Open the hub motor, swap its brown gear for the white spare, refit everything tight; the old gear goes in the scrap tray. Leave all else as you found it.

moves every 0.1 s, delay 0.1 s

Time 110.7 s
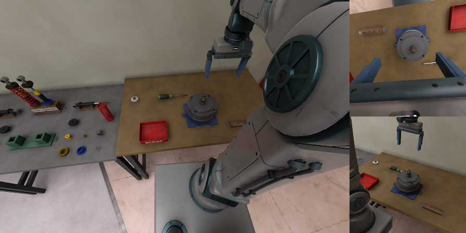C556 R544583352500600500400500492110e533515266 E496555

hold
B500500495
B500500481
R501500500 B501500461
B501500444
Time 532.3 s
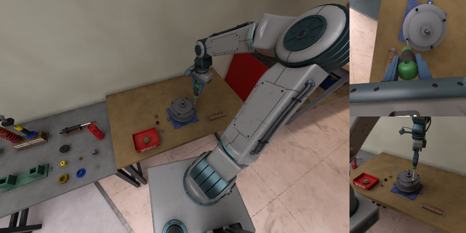C556 R529630379499600499421500562031e566532311 E488555

R500500499500438500500
R501500500500438501500e528523508
R501500499501438500500
R501500499501438500500e526524508
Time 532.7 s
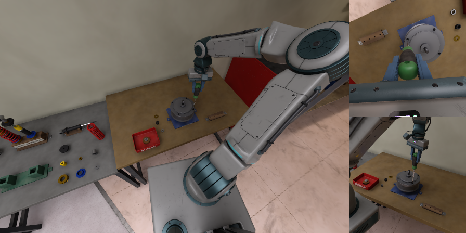C556 R529630379500600498403500477031e576540313 E488555

R500500499501437500500
R501500500500437500500e524528509
R501500500500438500500
R501500500501438500500
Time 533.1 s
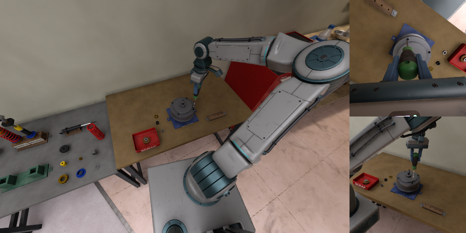C556 R529630379502600499457500410031e586551317 E488555

R501500500501438500500e518527508
R501501500501437500500
R500501501500437501500e515530509
R500502501500438501500
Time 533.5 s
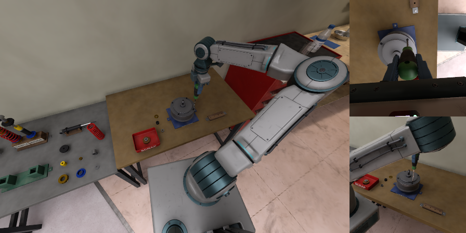C556 R530630379502600501543500410031e594562320 E488555

R500503501501442500500e511527508
R500505500501462500500
R500506500500489500500
R500504499500522500500
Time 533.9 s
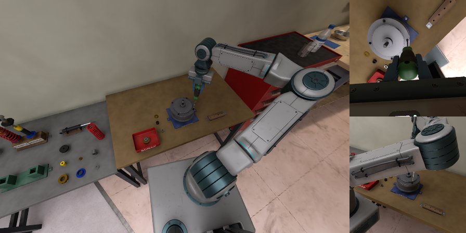C556 R530632380501600502594500465031e598572323 E488555

R500503499500548499500e493481495
R499502499499560499500
R499502500499563499500
R499502500499563500500e485473493
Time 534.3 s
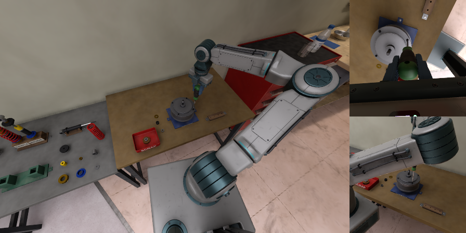C556 R530632379501600501563500422031e596566322 E488555

R499502500499564500500
R499502500499564500500e483475494
R499502500499564499500
R499502500499563499500e479475494
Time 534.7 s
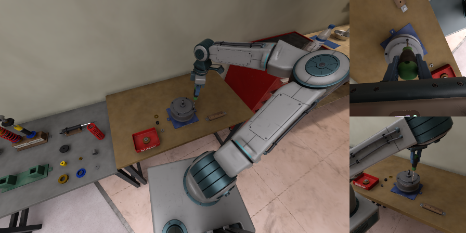C556 R530632379501600499479500402031e589555319 E488555

R499502500499563500500
R499502501499563500500e477477493
R499502501499563499500
R499502501499563499500e474478494
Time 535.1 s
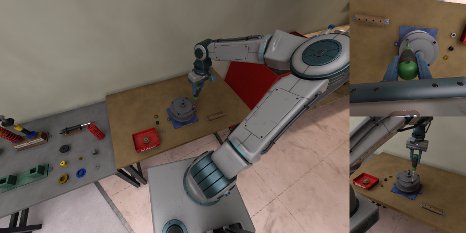C556 R529632379500600498411500455031e580544315 E488555

R499502501499564500500
R500502501499564500500e475481494
R500502500499563500500
R499502500499563500500e474484494
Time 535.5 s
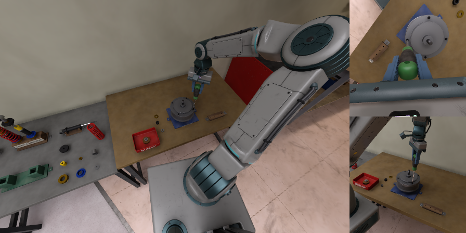C556 R529632380499600498409500542031e570536313 E488555

R500502500499564500500
R500502500499563500500e475488496
R500502500499563500500
R500502500499563500500e478491497
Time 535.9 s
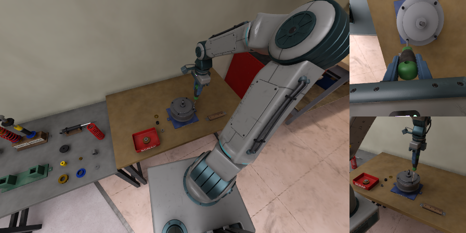C556 R529632380498600500476500597031e559529310 E488555

R499502500499559500500
R499502500500539500500
R499502500500516500500
hold
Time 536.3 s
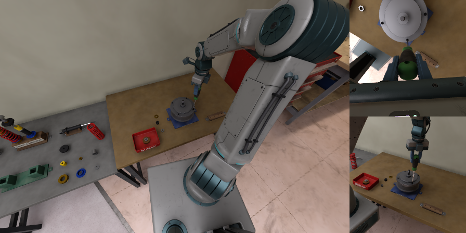C556 R529632380499600501550500587031e551526309 E488555

hold
R499496500500475500500e510503500
R499492500500450500500e518505499
R500493500500439501500e522507501
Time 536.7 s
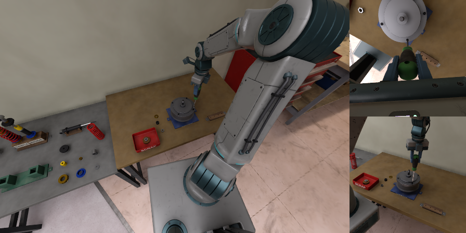C556 R529632379499600501541500591031e552526308 E488555

R500498500500438501500e523509504
R499500500501438500500
R500500500501438500500e526513506
R500500499500438500500
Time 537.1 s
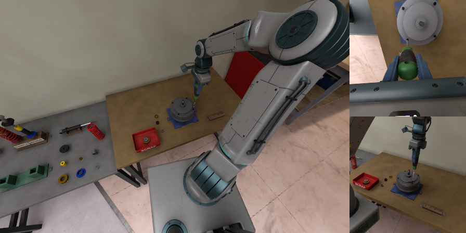C556 R529631379498600499456500590031e561530309 E488555

R500500500500437500500e528518507
R500500500501437500500
R500500499501438501500e528521507
R501500499500438500500
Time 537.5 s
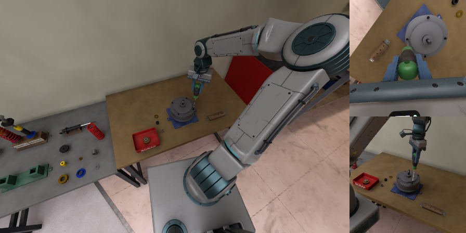C556 R529630379500600498402500521031e572536312 E488555

R501500500500438500500e526524509
R500500500501438500500
R501500499501438500500e524526508
R501500499501437500500
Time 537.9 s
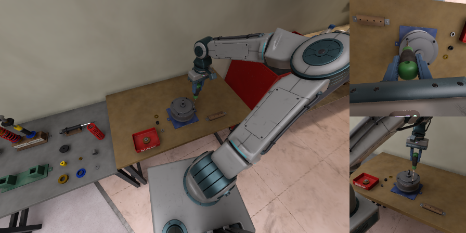C556 R529630379501600499422500437031e582546315 E488555

R500500500500437500500e521528509
R501500500500438500500
R501500500501438501500
R501501500501438501500e517528507
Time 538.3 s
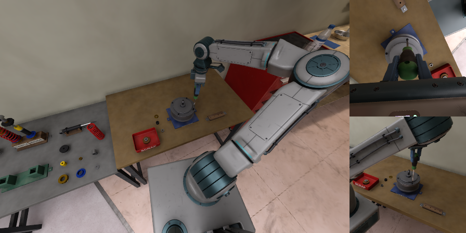C556 R530630379502600500500500400031e591557319 E488555

R500501500501437500500
R500502501501437500500e512529509
R500503501501442500500
R501505500500463500500
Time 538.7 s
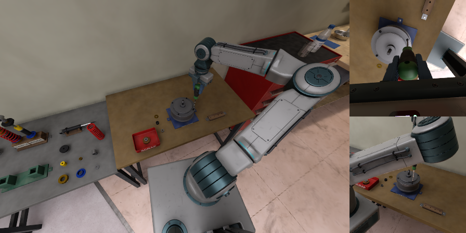C556 R530631379501600501578500438031e597568322 E488555

R500506500500489500500
R499504500500522500500e498495499
R500503499499547499500e494484496
R500502499499560500500
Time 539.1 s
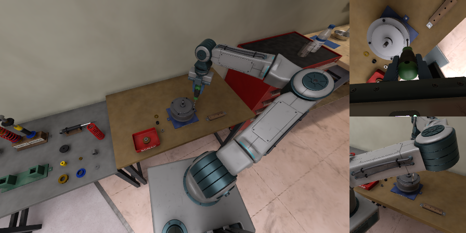C556 R530632380501600502589500455031e598572323 E488555

R499502499499563499500e488473493
R499502500499564499500
R499502500499564499500e484473494
R499502500499564500500
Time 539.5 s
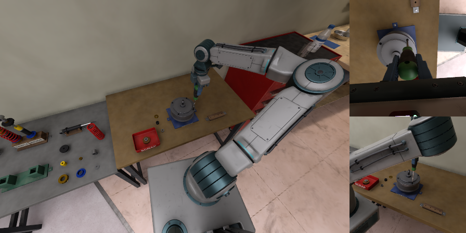C556 R530633379502600501524500403031e593561320 E488555

R499502500499564500500e481474493
R499502501499563499500
R498502501499563499500e478475494
R499502500499563499500
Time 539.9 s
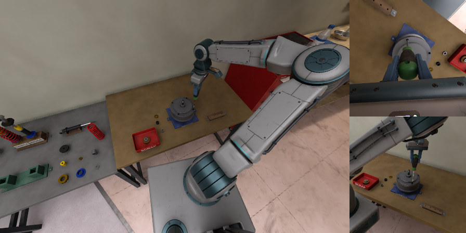C556 R529632379501600499439500421031e586550317 E488555

R499502500499564500500e477477493
R500502501499564500500
R499502501499563500500e474479494
R499502501499563500500
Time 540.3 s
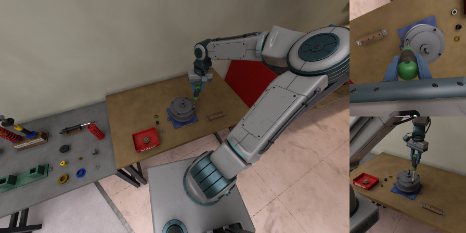C556 R529633379500600498400500499031e576541314 E488555

R499502500499563500500e474482494
R500502500499564500500
R500502500499564500500e475486495
R500502500499563500500
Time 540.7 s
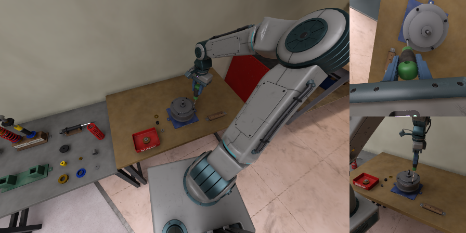C556 R529633380499600499436500577031e565533311 E488555

R500502500499563500500e476489496
R500502500499563500500
R500502500499559500500e479492498
R499502500500539500500
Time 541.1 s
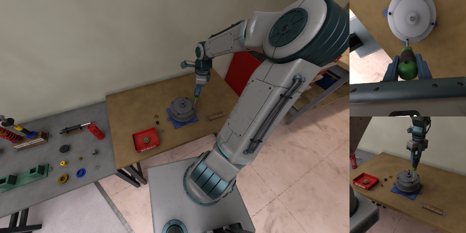C556 R529633380498600500520500598031e555528309 E488555

R499502500500516500500
hold
hold
R500496500500477501500
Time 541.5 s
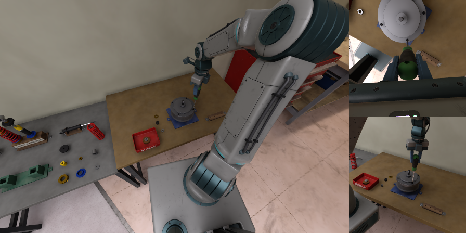C556 R529633380499600501552500585031e551526309 E488555

R499492500500454501500e516504498
R499493500500442500500e522507501
R500498500501442500500e523510504
R500500501501442500500
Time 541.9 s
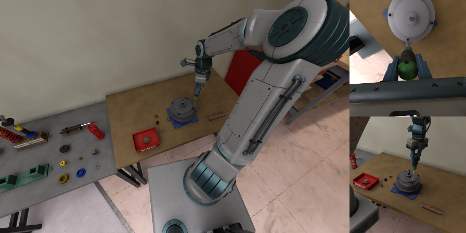C556 R529631379498600500502500600031e556528309 E488555

R500500500500442500500e524513506
R500500499500441500500
R500500500500441501500e526516506
R500500500501442500500e526517506
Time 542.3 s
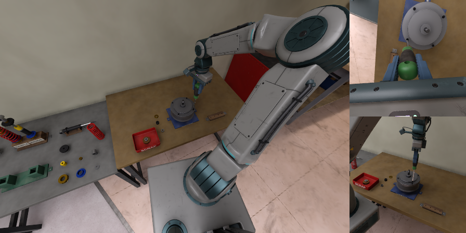C556 R529631379499600499427500569031e566533311 E488555

R500500499501442500500
R500500499500442500500e525520507
R500500499500442500500
R500500499501442500500e524523508
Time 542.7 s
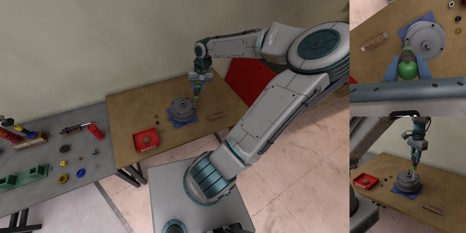C556 R529631379500600498400500492031e577540314 E488555

R501500499501441500500
R501502500500441500500
R501504500500446500500e519524508
R500505500500465500500
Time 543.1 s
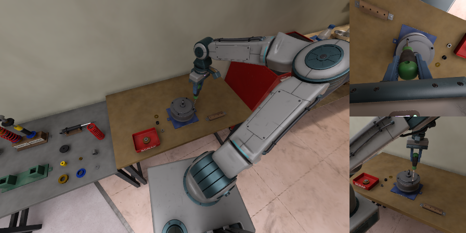C556 R529631379502600499440500420031e585550317 E488555

R500506499500490500500
R499504499500521500500
R499502500500546499500e486482495
R499501500499558500500
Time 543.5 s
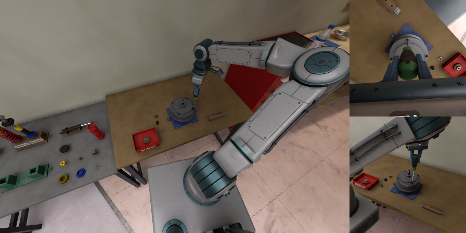C556 R529633379501600499456500410031e588553318 E488555

R499501501499560500500
R499502501499559500500e476477493
R499502501499559499500e477479494
R499502501499560499500
